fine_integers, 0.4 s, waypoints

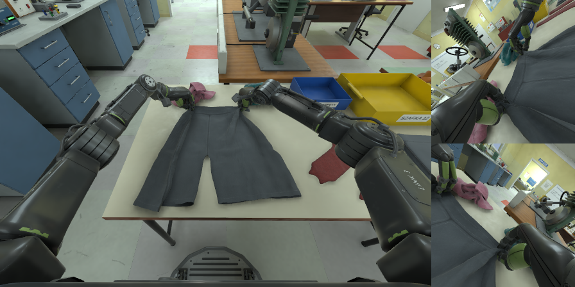R 713 -119 36, 20 7 -98, 95 24 21, 2, tips 15 40 124, 21 56 125, 5 59 126, -13 53 122, -27 54 109. L 712 122 30, 15 -20 -97, -61 75 -25, 0, tips 10 -50 119, 22 -57 125, 4 -62 127, -13 -52 122, -27 -53 109. Base. Head 0 50. Camera 102 0 518, 64 0 -77, 0 -100 0
71334,-11901,3630,18501,23754,2660,240,1456,4000,12360,2132,5619,12507,453,5861,12597,-1305,5256,12227,-2746,5373,10946,71232,12168,2984,-10203,28653,-3660,0,962,-5043,11944,2204,-5653,12547,428,-6177,12743,-1251,-5204,12211,-2729,-5312,10948,0,0,0,9,8727

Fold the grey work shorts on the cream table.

71485,-12044,3546,18401,23768,2719,0,1619,5126,11915,2082,4917,12249,459,5439,12409,-1286,5238,12183,-2735,5417,10947,71433,12223,2962,-10346,28530,-3604,0,1959,-7716,10286,1961,-3442,11451,501,-4442,11936,-1209,-5082,12125,-2721,-5308,10949,-1,0,0,-13,8731
